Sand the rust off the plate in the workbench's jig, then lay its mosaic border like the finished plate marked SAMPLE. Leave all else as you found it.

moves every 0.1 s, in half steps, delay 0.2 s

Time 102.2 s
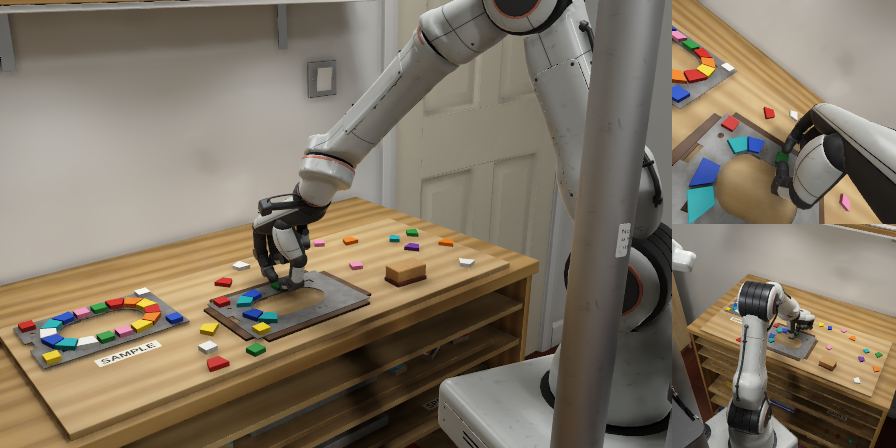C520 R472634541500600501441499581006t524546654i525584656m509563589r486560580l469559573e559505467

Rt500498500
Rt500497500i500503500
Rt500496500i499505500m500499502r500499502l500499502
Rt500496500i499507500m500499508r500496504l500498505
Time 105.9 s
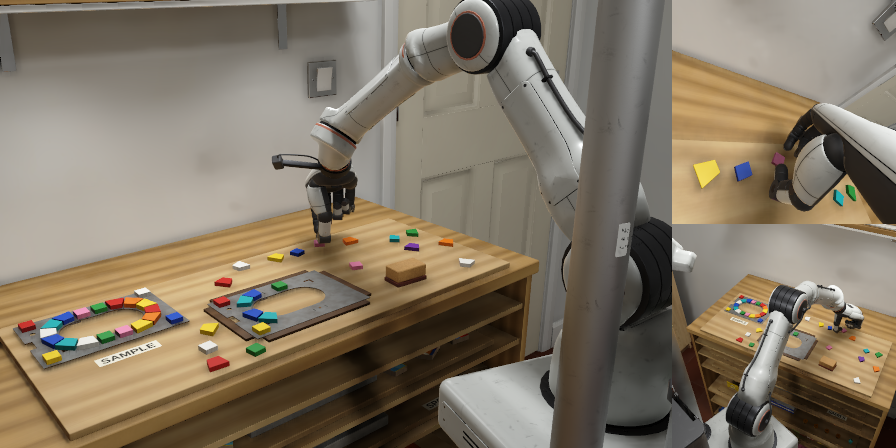C520 R490632598500600501488499599015t524540654i524592657m509562605r486557593l470556585e553519492

hold
R501506498498500499500
R501514498
R500518500
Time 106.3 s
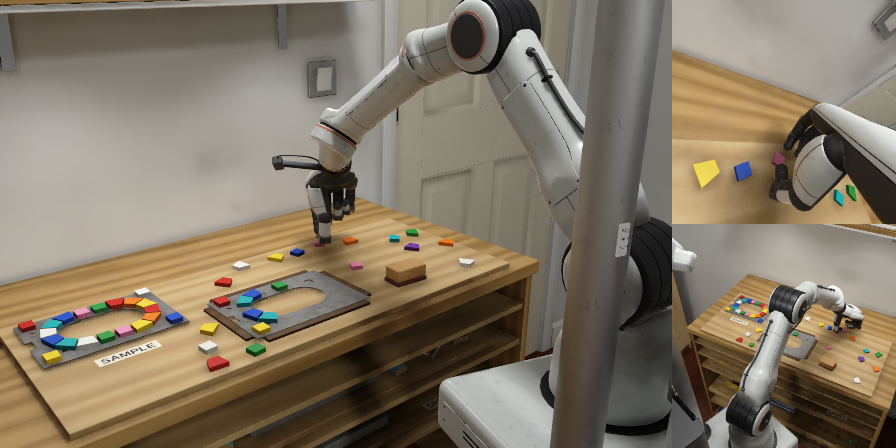C520 R490632598500600501488499599015t524540654i524592657m509562605r486557593l470556585e553519492

R502514501501502498500
R503510499
R502506497500500500500
hold
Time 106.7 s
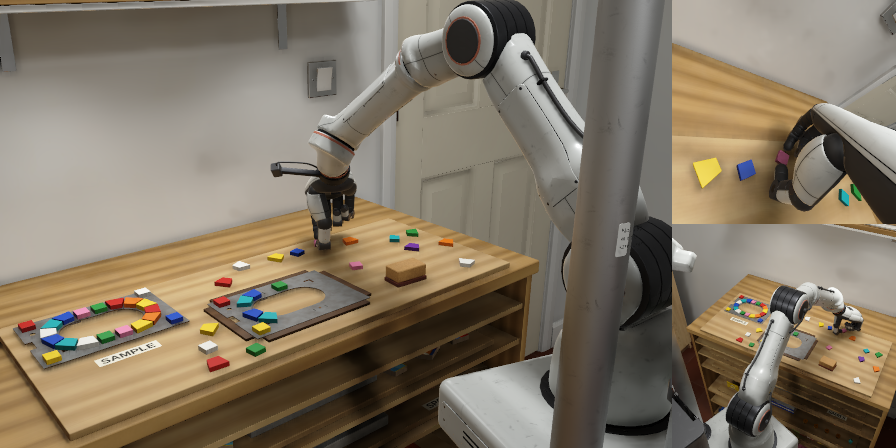C520 R490636598501600500488500599015t524540654i524592657m509562605r486557593l470556585e552521493

hold
Rt500503501i500498501
Rt501508501i501493501
Rt500501500i500499500
R502506497t500502499i500497499m500500498r500500499l500500498
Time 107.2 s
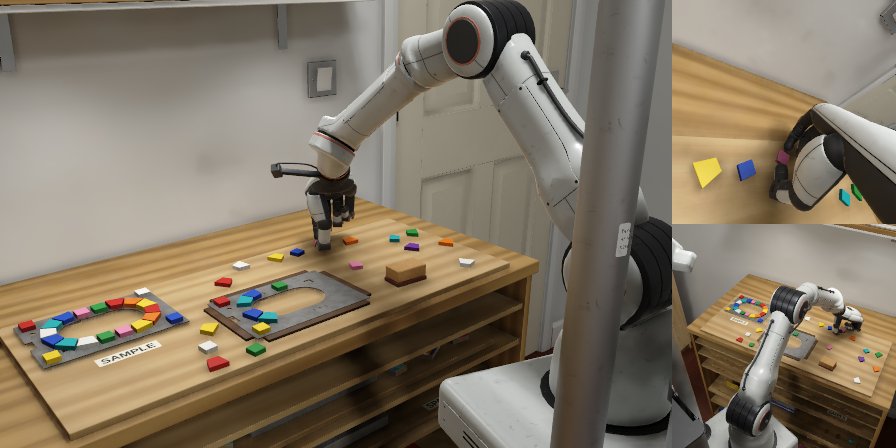C520 R490636599501600500488500599015t524541654i524592656m509562605r486557593l470556585e552521493

Rt501504498i501495498m500499495r500500496l500500496
Rt501507497i501493498l501500496
Rm500500495r500500496l501501496
Rt500505498i500495499m500500495r500500496l501501496
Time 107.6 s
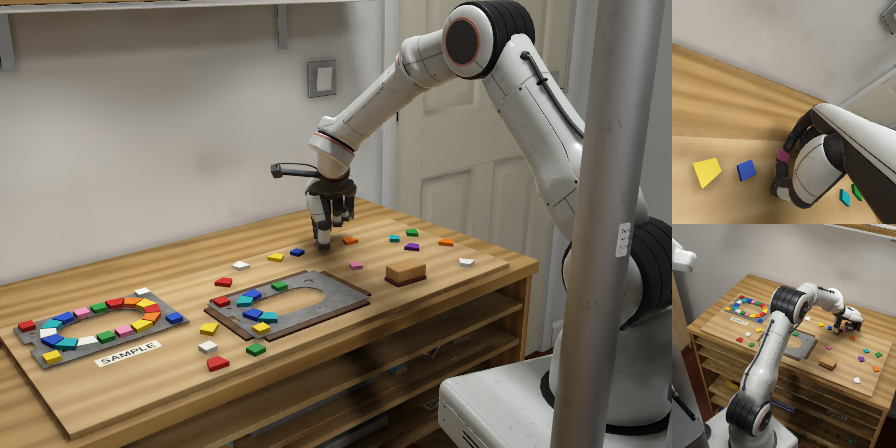C520 R490636599501600500488500599007t524546654i525588655m509561603r486557591l470556583e552521493

Ri501495499m500500496r500500496
Rm500500496r499501496l500501497
Rt501505499i501494499m500500496r499501496l500501497
Rm500500496r500501496l500501497
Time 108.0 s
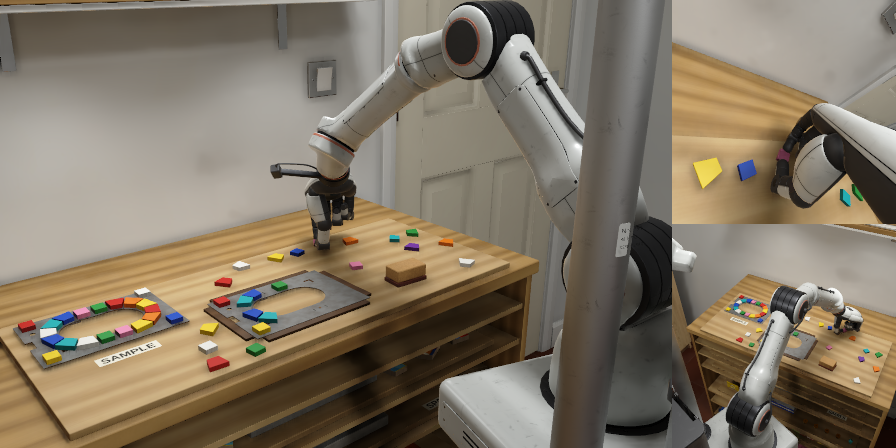C520 R490636599501600500488500599004t525548653i525587655m509561597r486557587l470557578e552521493

Rm500501496r500501497l500501497
R502502497t501506498i501493498r500502498
R502494497
R503482495m500502499r499502499l500501499
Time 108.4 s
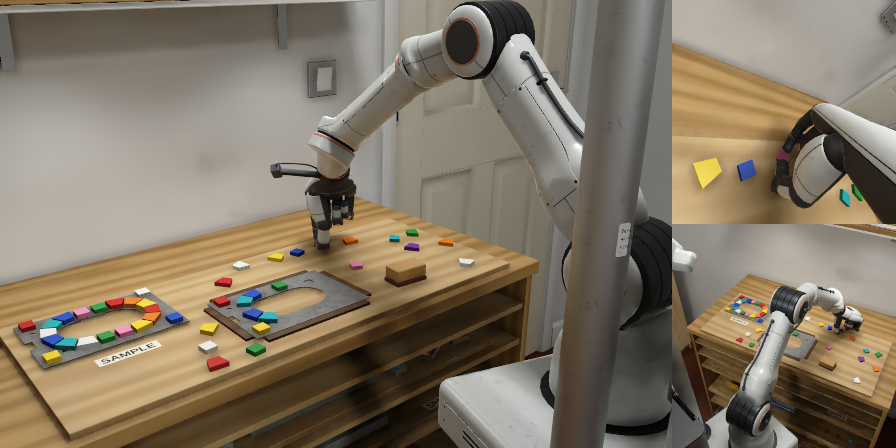C520 R490636599501600500488500599004t525548654i525586655m509561591r486558581l470558574e552521493

R500464488500498500500
R494452475500494500500
R482458443500486500500
R471476414500480500500
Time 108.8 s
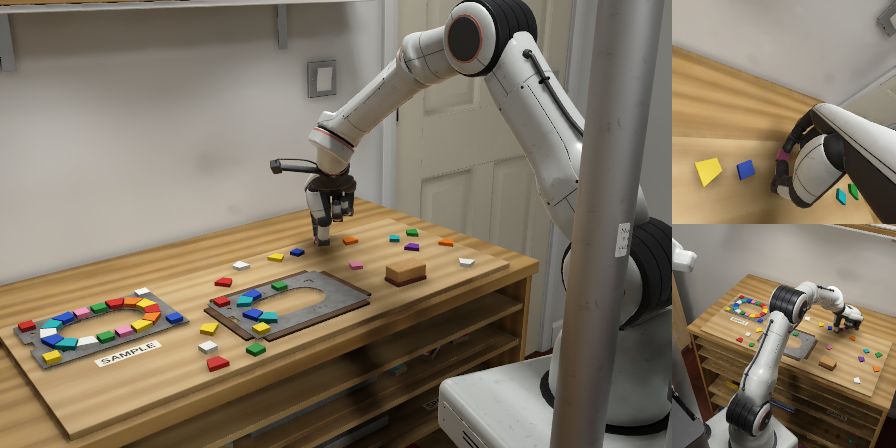C520 R490633597501600500488500599005t525548654i525585656m509564589r486560580l469560573e553520492

R465490401500476500500
R465496397499474502500
R466498399497474501500
R467498398497472501500
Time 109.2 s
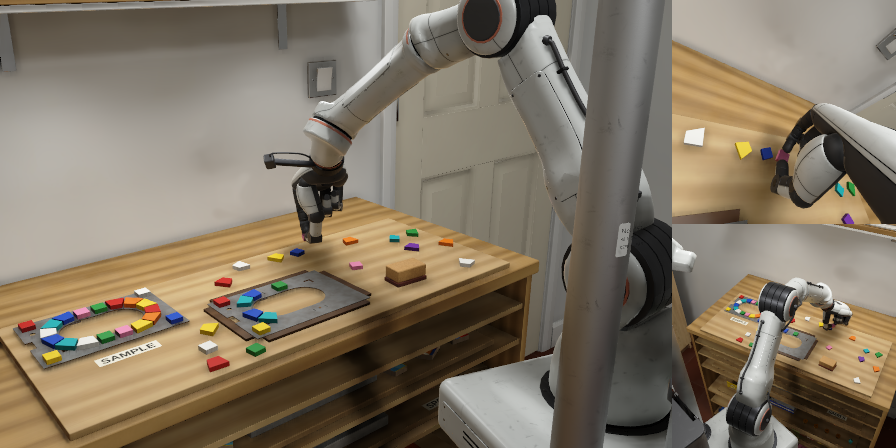C520 R484627581501600501474499597006t525548654i525585656m509564589r486560580l469560572e555512482

R465498397497470501500
R467500398497472501500
R464500398497474501500
R467502402499476502500
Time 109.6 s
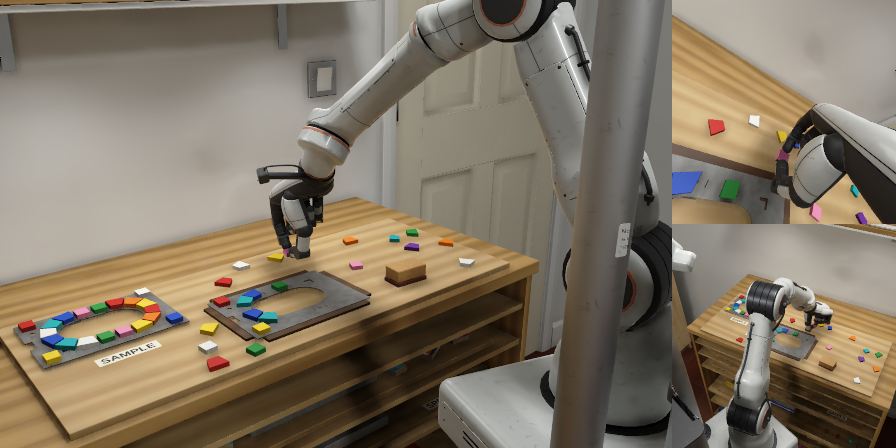C520 R476627560501600501455499589006t525548654i525585656m509564589r486560580l469560572e558507472

R475510420497480501500
R484516444497488501500
R492518470497494501500
R497516485
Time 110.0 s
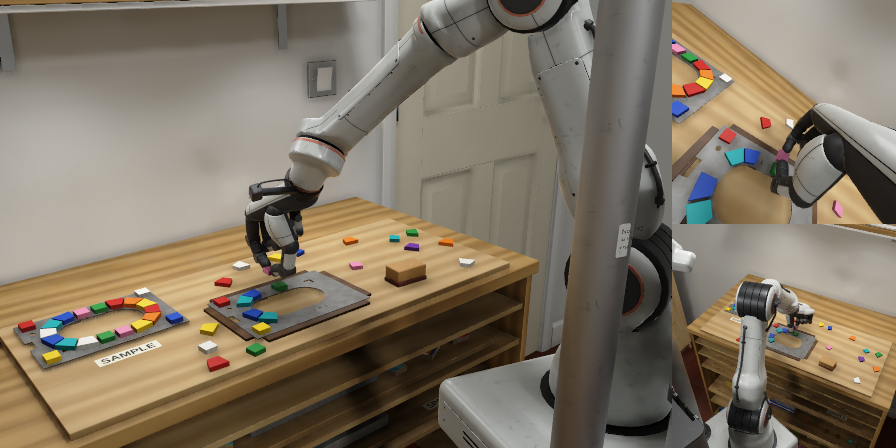C520 R469627541501600502441499581006t525548654i525585656m509564589r486560580l469560572e560504465

R500510496
hold
R502498501499500502500
hold
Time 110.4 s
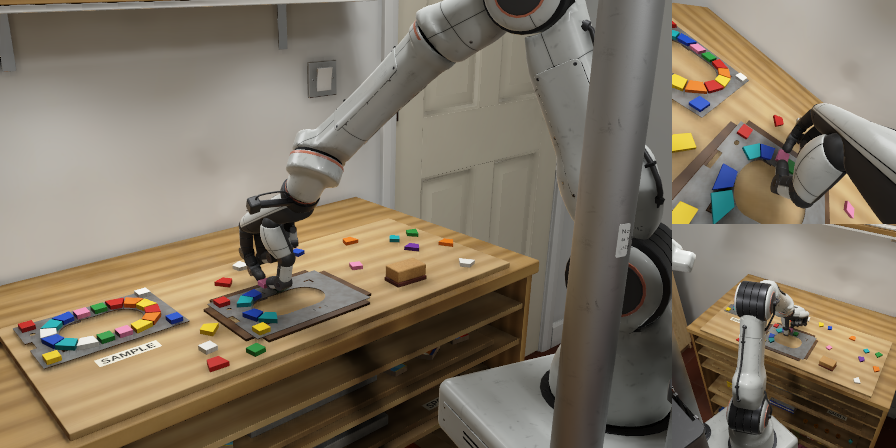C520 R467631536501600501438500578006t525548654i525585656m509564589r486560580l469560572e559504464

R503498499
hold
hold
R503504499500498500500
R502508501500496500500
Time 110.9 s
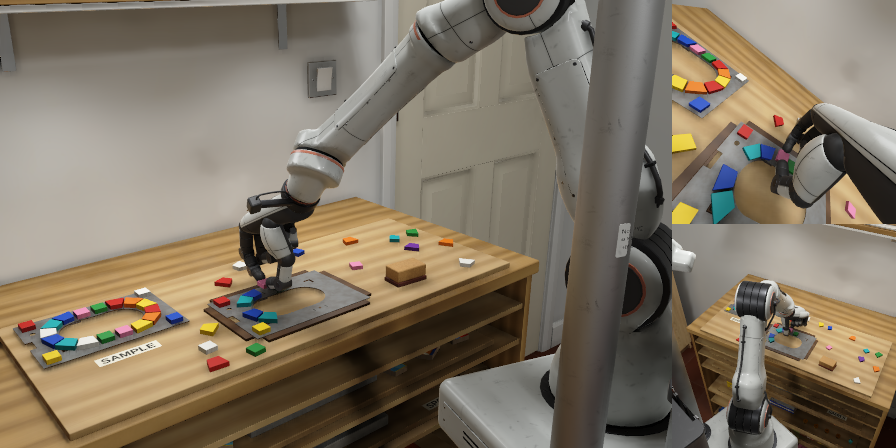C520 R467631536500600500438500578006t525548654i525585656m509564589r486560580l469560572e559504465

R502512501
R503512499
R503510499
R503504499t500505498i501495498r500501499
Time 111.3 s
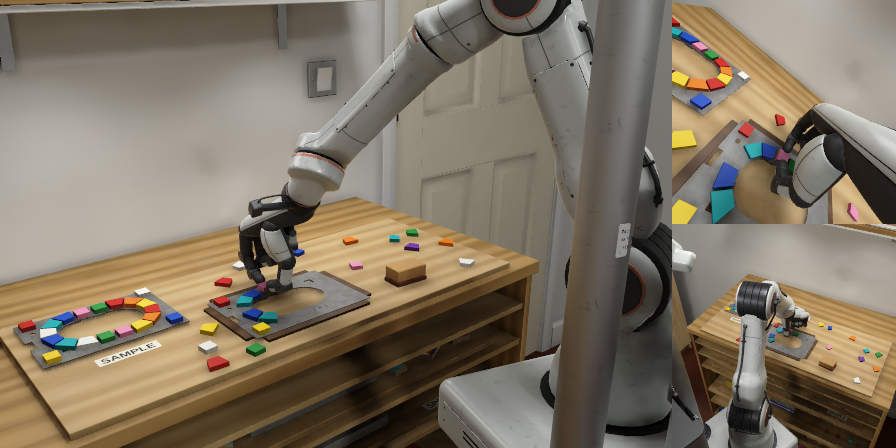C520 R467633536500600500436500577006t525548654i525585656m509564589r486560580l469560572e558505466

Rt500502499i500498499
Rt500499500i500501500r500499500
Rt500499500r500499500
Rt500498500i500502500
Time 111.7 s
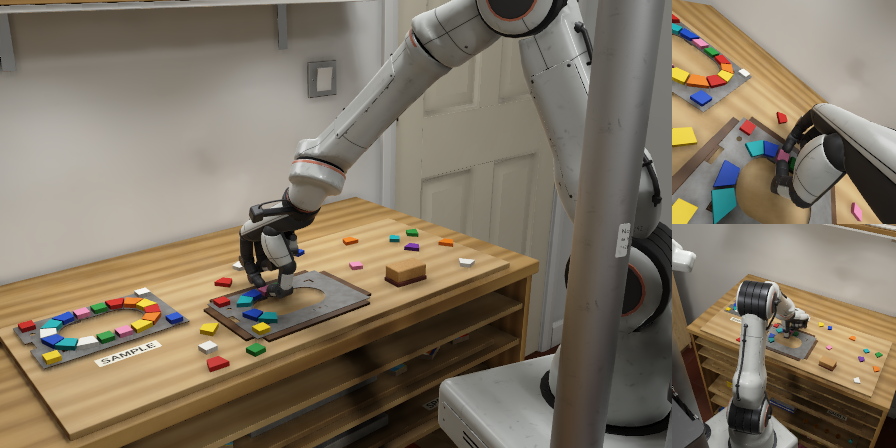C520 R467635536500600500436500577006t525548654i525586656m509564589r486561579l469560572e557505466

Rt500497500i499502500
Rt500495500i499505500m500499502r500500502l500499502
Rm500499508r500499505
Rm500497510l501497507
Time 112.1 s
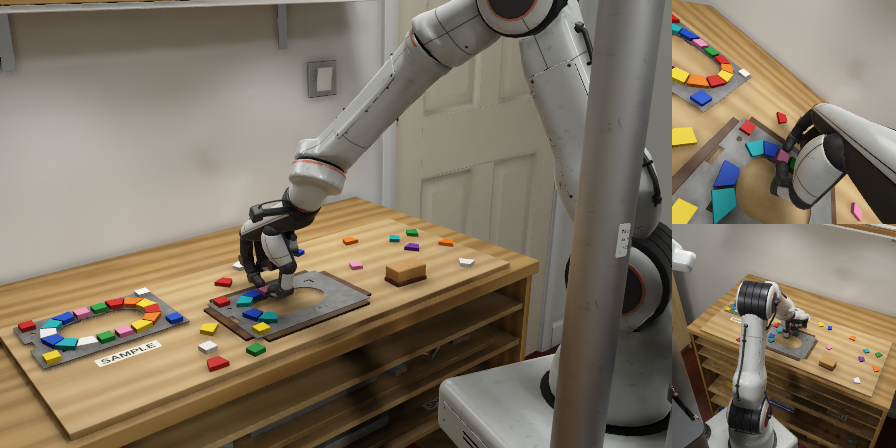C520 R467635536500600500436500577009t525545654i525588656m509564589r486559580l469560572e557505466

Rm500499510r500498509l502496506
Rm500500507l501498507
Rm499501505r500499506l501500505
Rl501500503
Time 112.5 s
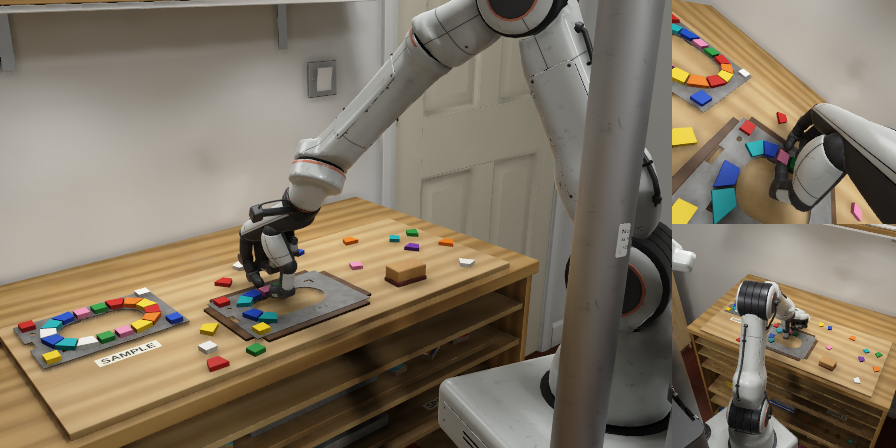C520 R467635536500600500436500577014t524541654i524592656m509561600r486558586l469556579e557505466

Rm500500502r500500503l500500502
Rl500500501
hold
R500492500
R500482500
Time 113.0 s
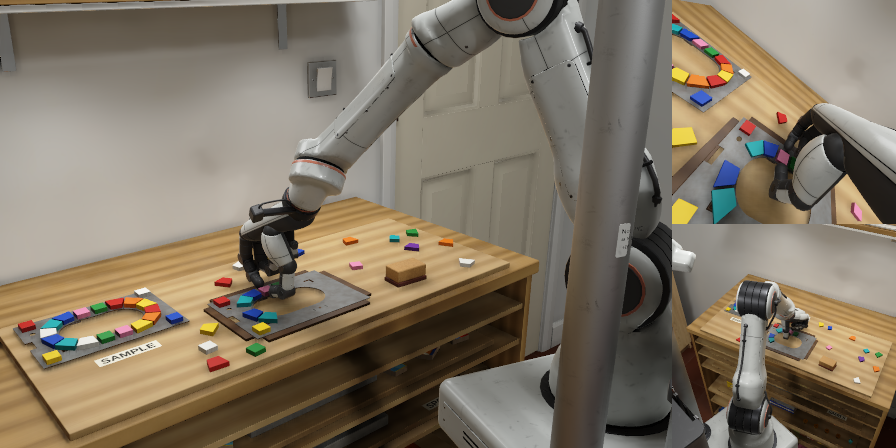C520 R467635536500600500436500577015t524541655i524593656m509562605r486557594l470555584e557505466

R496468502500508500500
R490462506500516500500
R476470514500532500500
R466482519500546500500
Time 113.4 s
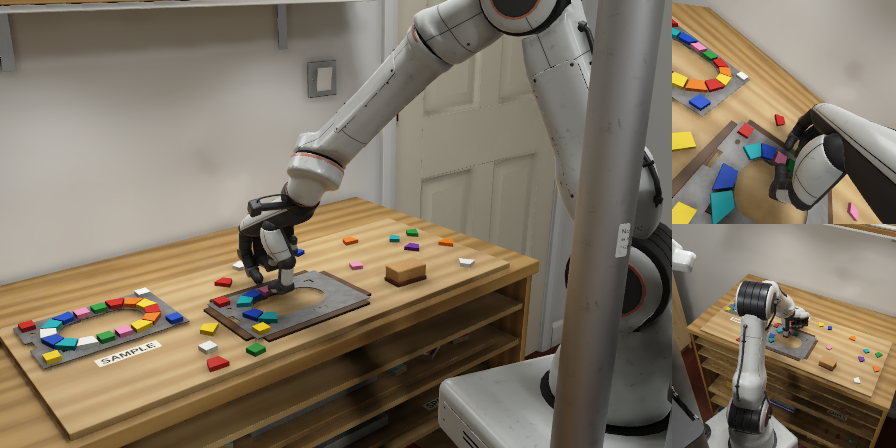C520 R467632536500600500438500579015t524541655i524593656m509562605r486557594l470556584e558505465

R462490522500552500500
R464496523501554498500
R465500521503554499500
R463502520503554499500
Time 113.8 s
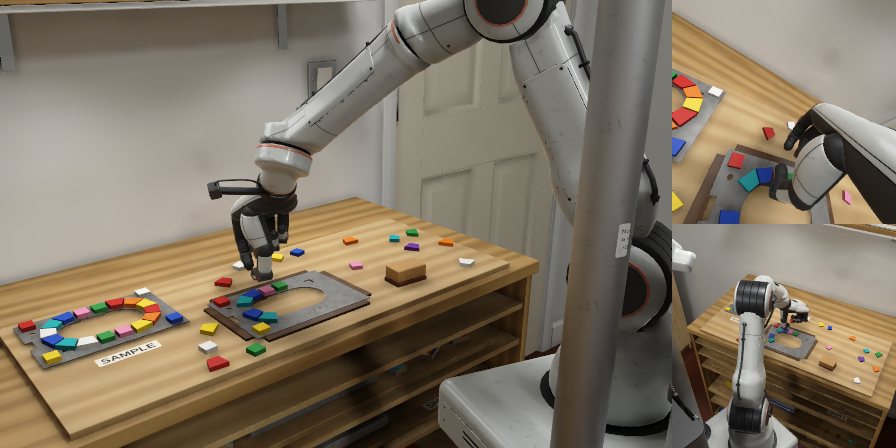C520 R460627540500600499464500593015t524541655i524593656m509562605r486557594l470556584e552507466

R462504522501552498500
R464510523501552498500
R472516516501542498500
R482518511502530501500
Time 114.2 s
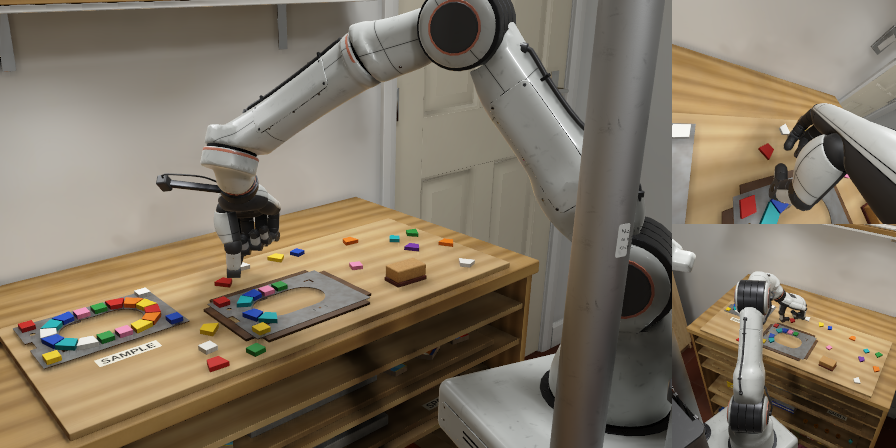C520 R452627545500600500504500600015t524541655i524593656m509562605r486557594l470556584e538516469

R491516504502516501500
R497512501
R500506500
hold
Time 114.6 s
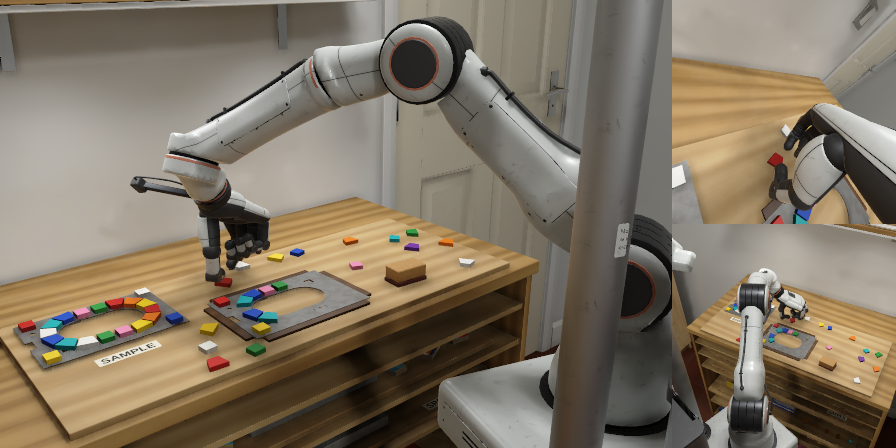C520 R447631547500600500528500596015t525541655i524593656m509562605r486557594l470556584e528526473

hold
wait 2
R503506499500502500500
R503512499
R501516498
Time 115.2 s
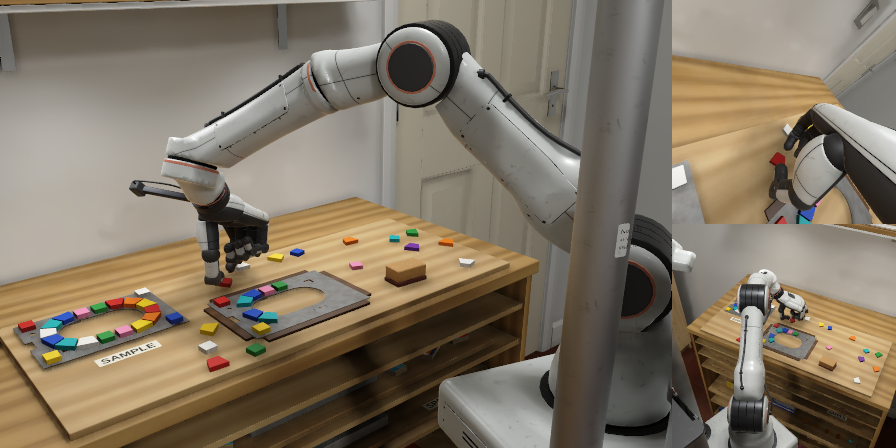C520 R447632548500600500528500596015t525541655i524593656m509562605r486557594l470556584e528526473

R501514498
R503510499
R503506499
hold
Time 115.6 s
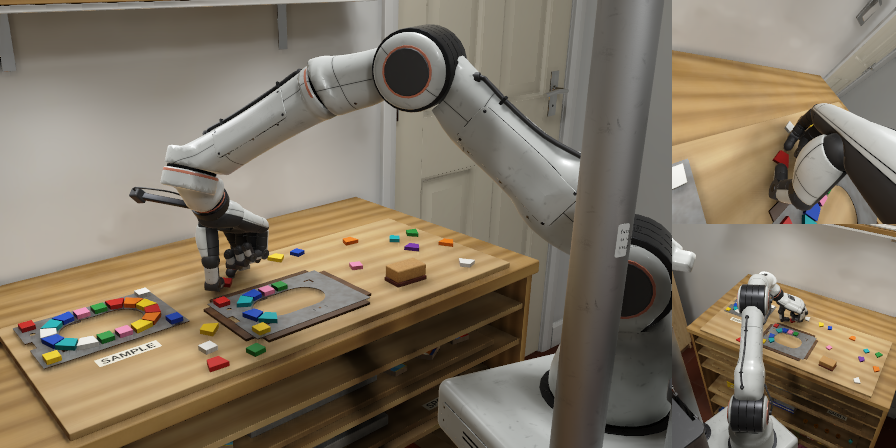C520 R447636548500600500529500596015t525541655i524593656m509562605r486557594l470556584e527528473

hold
Rt500503500i500499501
Rt500508500i501493501
Rt500501500i500500501
Rt500502499i500497499m500500498r500500498l500500499
